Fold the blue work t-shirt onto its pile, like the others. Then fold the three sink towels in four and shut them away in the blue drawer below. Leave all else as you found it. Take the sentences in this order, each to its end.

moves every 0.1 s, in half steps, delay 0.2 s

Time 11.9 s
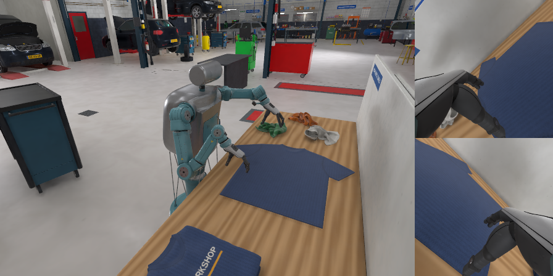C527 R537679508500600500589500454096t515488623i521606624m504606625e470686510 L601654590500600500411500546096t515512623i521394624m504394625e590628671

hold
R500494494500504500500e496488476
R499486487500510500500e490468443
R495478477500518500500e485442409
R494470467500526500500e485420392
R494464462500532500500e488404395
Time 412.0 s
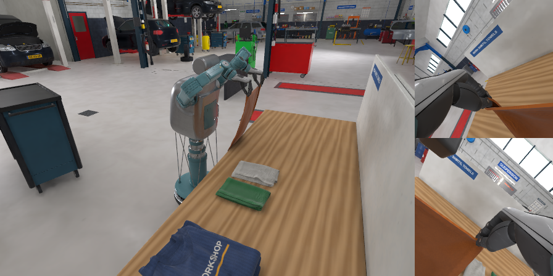C527 R565605593531595493584469456000t514540624i521548625m503546625e479583555 L593605647530595505406531485000t516458625i522451625m508450625e567563713

R540500478497500491500 L541500477502494493500
R534500484497500494500 L534502481502496493500
R526500486499500496500 L524500488500496494500
R517500492499500496500 L517498492
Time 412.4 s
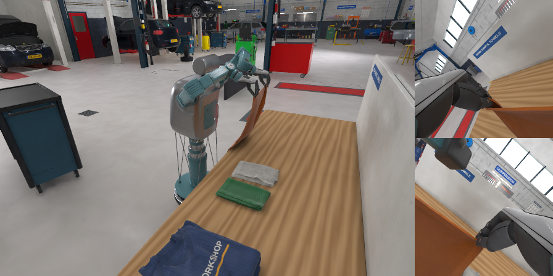C527 R574605589535593491583464457000t514540624i521548625m503546625e483585555 L602605643535593508409536481000t516458625i522451625m508450625e566563707

R507500496 L509500494
hold
hold
R500500500
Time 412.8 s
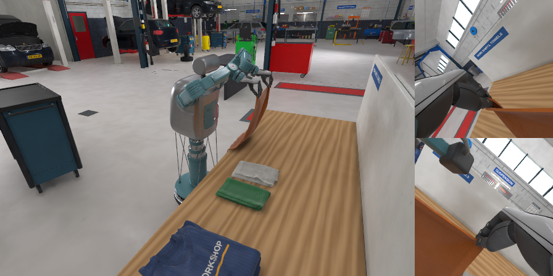C527 R576605587537592491582463457000t514540624i521548625m503546625e483586555 L604605641536593508409537480000t516458625i522451625m508450625e567564706

hold
hold
hold
hold
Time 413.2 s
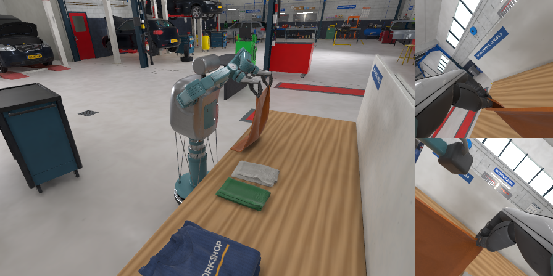C527 R576605587537592491582463457000t514540624i521548625m503546625e483586555 L604605641536593508409537480000t516458625i522451625m508450625e567564706

hold
hold
hold
hold
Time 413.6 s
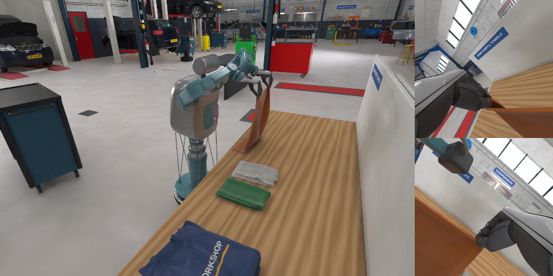C527 R576605587537592491582463457000t514540624i521548625m503546625e483586555 L604605641536593508409537480000t516458625i522451625m508450625e567564706

hold
hold
hold
hold
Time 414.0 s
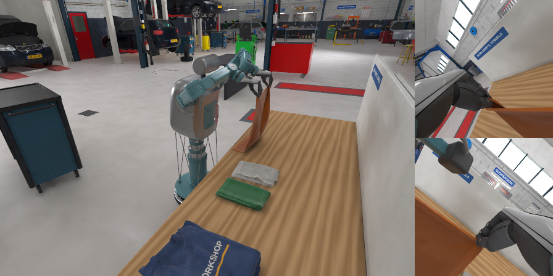C527 R576605587537592491582463457000t514540624i521548625m503546625e483586555 L604605641536593508409537480000t516458625i522451625m508450625e567564706

hold
hold
hold
hold
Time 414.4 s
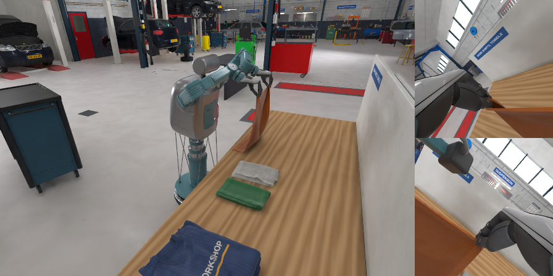C527 R576605587537592491582463457000t514540624i521548625m503546625e483586555 L604605641536593508409537480000t516458625i522451625m508450625e567564706

hold
hold
hold
hold
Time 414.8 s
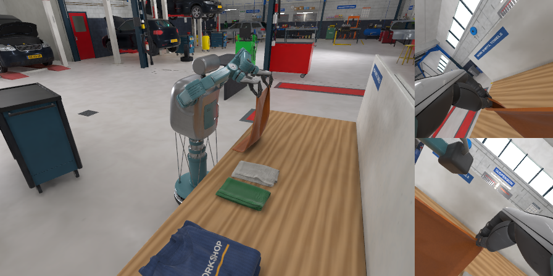C527 R576605587537592491582463457000t514540624i521548625m503546625e483586555 L604605641536593508409537480000t516458625i522451625m508450625e567564706

hold
R510500496 L510500496500502497500
R520500489499502499500 L521500490
R533502482 L534502484501504499500
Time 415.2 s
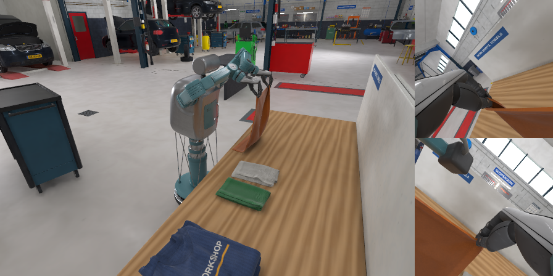C527 R577605587537592491582463457000t514540624i521548625m503546625e484586555 L605605641537593508409537481000t516458625i522451625m508450625e567564706

R543502478 L543502478500506500500
R549504475 L549504475499508499500
R551506475500500500500 L550506477499510499500e510514490
R550508474 L548508478500510500500e510514490
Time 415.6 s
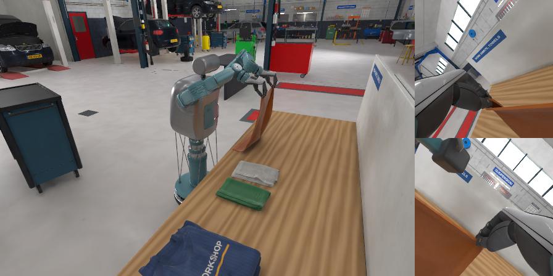C527 R585605583537592490582462457000t514540624i521548625m503546625e489587556 L613605637537593506409538484000t516458625i522451625m508450625e569567703

R546512475 L546510478500510500500e511516492
R540520478500500500500 L543520478499512499500
R539530479501500501500 L539532479499512499500
R537540481500500503500 L537542484499512499500
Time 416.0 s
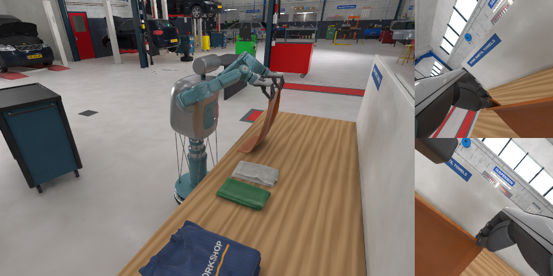C527 R595608578537592490582463457000t514540624i521548625m503546625e494589558 L623608632538593503408538491000t516458625i522451625m508450625e572571701

R536548482501500504500e523516506 L534548484500512500500
R534554481e523516506 L534552484500510500500
R533554482503500503500 L533554485500510500500
R533554482503500503500 L531554484499510499500
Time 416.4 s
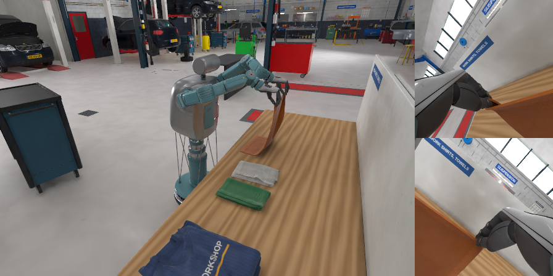C527 R603618574534594491583466456000t514540624i521548625m503546625e499593559 L631618628538593500407538499000t516458625i522451625m508450625e576577700

R533550482501500504500 L534552484499508499500
R536550482501500504500 L536550482500506500500e520546489
R537552481501500504500 L536552482500506500500
R536552482501500504500 L534552484500508500500
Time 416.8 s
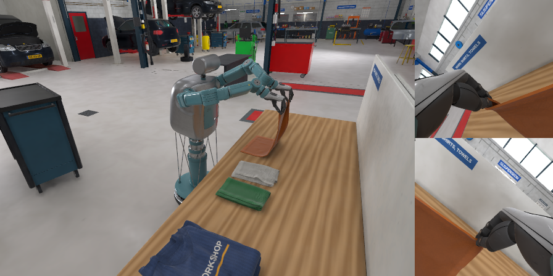C527 R610629570531595493584469456000t514540624i521548625m503546625e505599561 L638629624538593498407538504000t516458625i522451625m508450625e580585697

R531550484501500504500 L530552485
R523548489503500503500 L523550489499504499500
R514548492503500503500 L514548492
R501544499501500504500e504512501 L501544499500500500500
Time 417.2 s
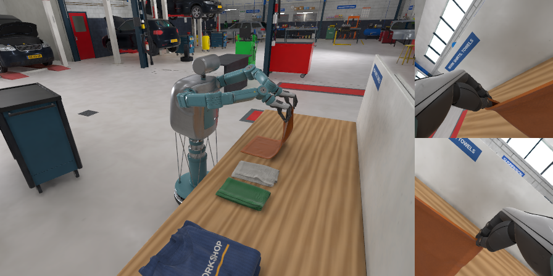C527 R616640567528596495585473456000t514540624i521548625m503546625e510605563 L644640621538593497408538507000t516458625i522451625m508450625e583594694

R489540505501502504500 L487540507501496504500
R471538514503502503500 L473538515501492507500e511522506
R459538520503500503500 L461536521500488508500e510514510
R451536525501500504500 L453536523500484511500
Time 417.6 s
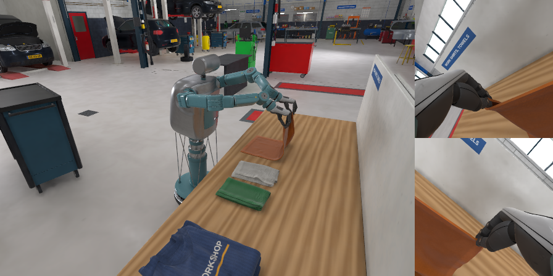C527 R614649568526597496586475455000t514540624i521548625m503546625e510608562 L642649622535593498407535505000t516458625i522451625m508450625e584598694

R447534526501500504500 L450532526500480514500
R447536526501500504500 L450536526500480514500
R451538525501500504500 L453536523500482511500
R456538523503500506500 L456536523500482511500
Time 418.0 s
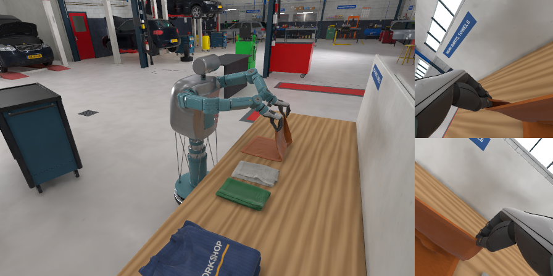C527 R603657573524597497586478455000t514540624i521548625m503546625e503610557 L631657627527596501404527492000t516458625i522451625m508450625e585600696

R460536522e485506490 L457538522500482511500
R460536522501500504500 L460538522498482510500
R460538522503500506500 L461536521498482510500
R459538520503500506500 L461538521498482510500e501514496
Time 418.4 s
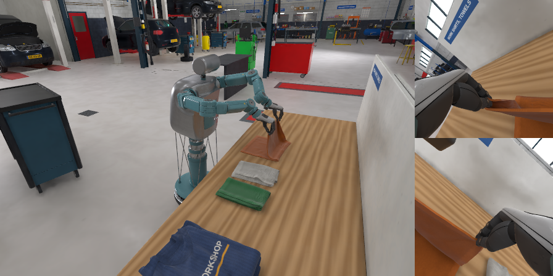C527 R594665578521598498587480455000t514540624i521548625m503546625e499612554 L622665632520598504404520480000t516458625i522451625m508450625e586603696

R460538519503500506500 L461538521498482510500e501514496
R464532518 L464532518498484507500e501512499
R470528515501500504500 L470526515498486507500e501510499
R479520512 L480520511499490504500
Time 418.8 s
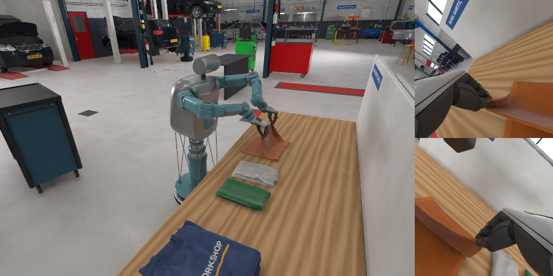C527 R586672583518598500587484454000t514540624i521548625m503546625e496615552 L614672636513599504406514468000t516458625i522450625m508450625e586606696

R486514508501500501500 L486514508500492503500
R493506504501500501500 L493508504
hold
R500500500 L500500500
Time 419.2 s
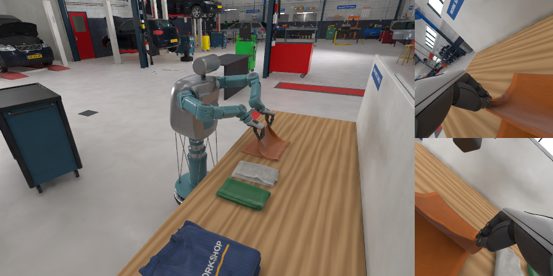C527 R582676585517599501588485454000t514540624i521548625m503546625e495617552 L610676638511599504408512462000t516458625i522450625m508450625e587607695

hold
L500500500499500501500
hold
hold
hold
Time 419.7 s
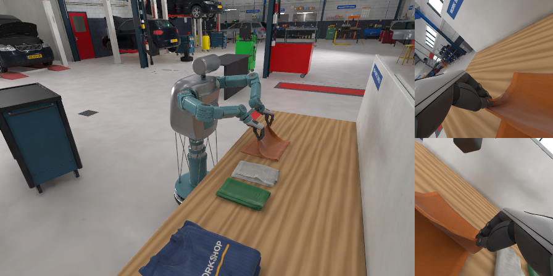C527 R582676584517599501588486454000t514540624i521548625m503546625e495617552 L610676638510599504408511462000t516458625i522450625m508450625e587607696

hold
R491506503 L493504504497496503500
R481514510500502497500 L487512510491494506500
R470522515497504494500 L480520514486492505500
R464526518496504493500 L474526517481488507500
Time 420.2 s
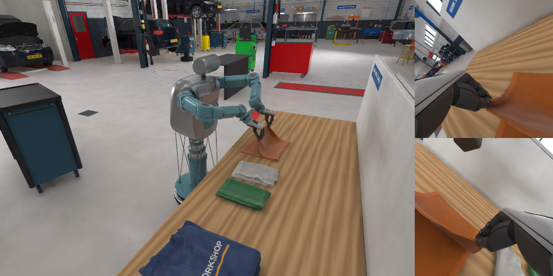C527 R581676585517599501588485454000t514540624i521548625m503546625e494618551 L609676639509600503409509460000t516458625i522450625m508450625e587608697

R457532519494504491500e486524494 L470532518477486508500
R456536520493504490500e492526497 L469536519477484508500
R457538522493504490500e494530500 L469538519476484507500
R460540519494504491500e496536501 L471538519474484508500
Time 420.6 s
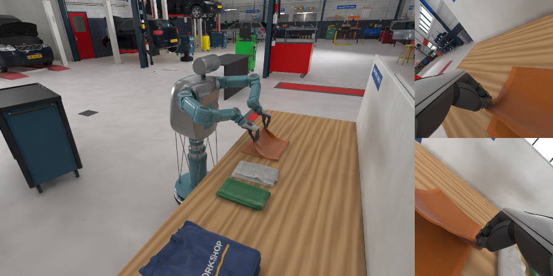C527 R573682589523597497585479452000t514540624i521548625m503546625e492623550 L604682642504599489412499452000t516458625i522450625m508450625e590612704

R463538519496504490500e496540504 L473538518474484508500
R464540518495504489500e498542507 L474540517474484505500
R467540518493504490500e503538509 L477538517476484504500
R470538515493502490500 L477538517476484504500
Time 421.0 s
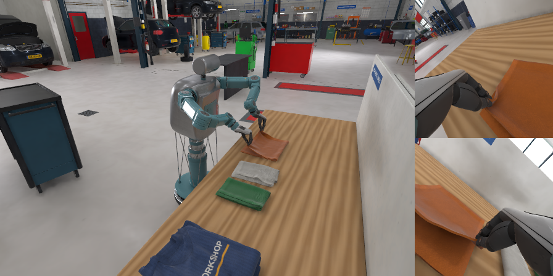C527 R565690593530595492582470451000t514540624i521548625m503546625e491631551 L597690645502596471419485444000t516458625i522450625m508450625e592618711

R476534512494502491500 L480536514479486504500e502542534
R479528510496502493500 L486530511482488504500e499548531
R487522507497502494500 L490522507486492503500e497548528
R491516506497502497500 L493516504490494501500e495546524
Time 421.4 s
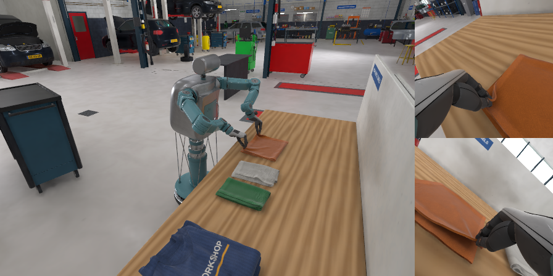C527 R560698596537592488578462451000t514540624i521548625m503546625e491639553 L593698647504590456425473439000t516458625i522450625m508450625e593627718

R496508501 L497508503e497528514
hold
L500500500
hold
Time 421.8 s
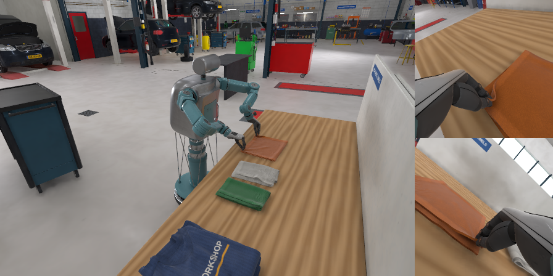C527 R558700596538591486577460451000t514540624i521548625m503546625e491641554 L592700648505587451428469438000t516458625i522450625m508450625e592633721

hold
Rt505534482i497479488m502490493 Lt504465481i497523488m497510494
Rt503517492i499494496m501502497 Lt501484492i499508496m497501497
Rt501495499i500512501m500515500 Lt499507499i500490501m497489500
Rt501487500i500518502m500521502 Lt499516500i500485501m498486500
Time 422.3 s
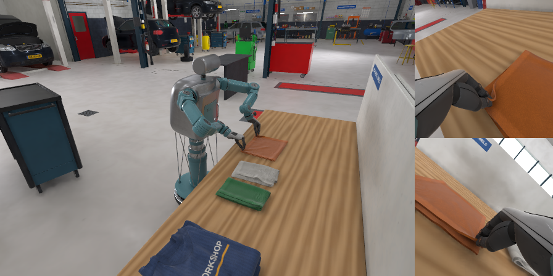C527 R558701596538591486577460451000t514541624i521548625m503547625e491641553 L592701648505587451428469438000t516458625i521450626m506450625e592633721

Rt501484501i499519500m501518501 Lt499517500i499479501m498484501
Rt501487501 Li499487499m499490501
Rt500495500i500504499m501502499 Lt500504500i500496499m500496500
Ri500499500m500499500 Li500502499
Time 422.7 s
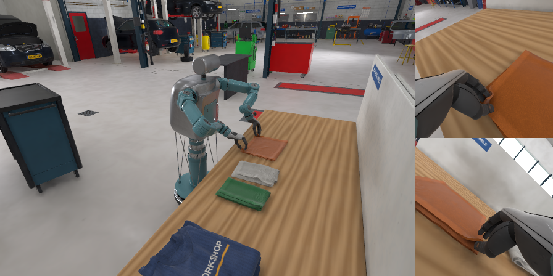C527 R558700596538591486577460451025t515527624i521567625m504568626e491641553 L592701648505587451428469438026t515473624i521431626m504433625e592633721

Rt500501500 Lt500498500m500501500
Lm500501500
Rm500499500 Lt500499500
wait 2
R491496506t500496500i500505500m500504500 L498498521t500505500i500496500m500496500
R481488510 L496494542500502500500
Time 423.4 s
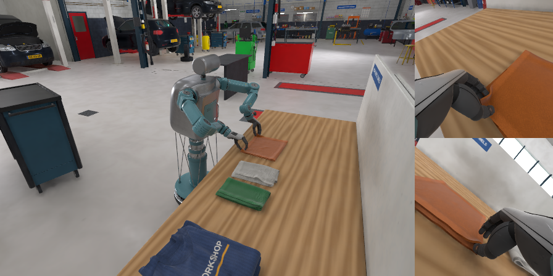C527 R558700596538591486577460451024t515527624i521566625m504566625e491641553 L592701648505587451428469438024t515473624i521433625m504433625e592633721

R479476512501498504500i500504500m500504500 L495488555507510502500t500504500e498506555
R481468510503494509500 L496482554516520502500e496502554
R490464504504492513500 L494478542517526500500
R496464501504492516500 L492476530517528497500
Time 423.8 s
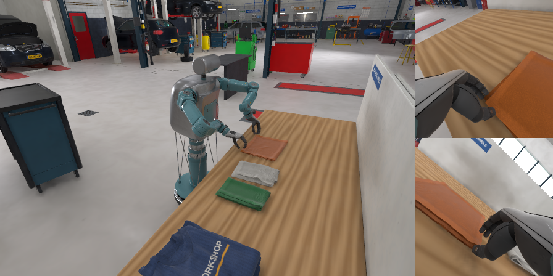C527 R555697598537592487579462451032t515523624i521571625m504570625e490639552 L591699657502589454425470441033t515477624i521430625m504430625e592633732

R501468501501490513500 L491476520516530496500
R507474502501486510500 L491476514514532495500
R513478502500484508500e496464490 L490474513513532496500
R516478502500484508500e499464493 L491474511513532496500
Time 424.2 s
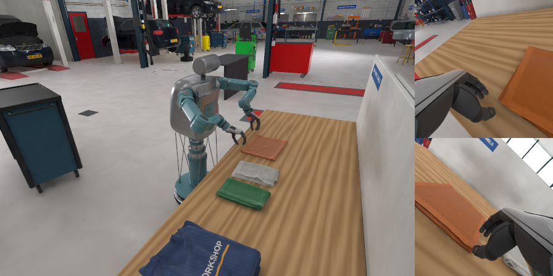C527 R554690599528595491585470457033t515523624i521571625m504571625e488632550 L589694663495593465413478455033t515477624i521429625m504430625e592628736

R520480503500484508500e500466494 L491474511511532495500
R521480505500484508500 L491476511511532495500
R523484506500484508500 L491476508511530495500
R525486506501484507500 L491478506513530496500e500472506
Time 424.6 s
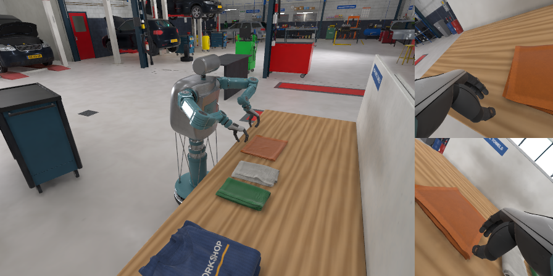C527 R557686600523597494591476467033t515523624i521571625m504571625e488624549 L587688666492596475404485475033t515477624i521429625m504430625e593623739

R527486508501482507500 L491482506513532496500e500472506
R527486508501482507500 L491484506511532495500
R524490507500484508500 L491488506511532495500
R522492509500484508500 L490490504511532495500
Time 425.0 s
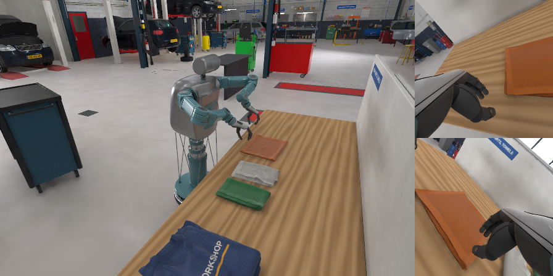C527 R562683601518598497596482479033t515523624i521571625m504571625e490620549 L585684668491599486401490497033t515477624i521429625m504430625e592618740

R521494510500484506500 L489494503507534496500
R521496510501484504500 L489496503503534497500
R521496513500482503500 L489498503500534497500
R521496513499482504500 L489498503499534496500e491492528
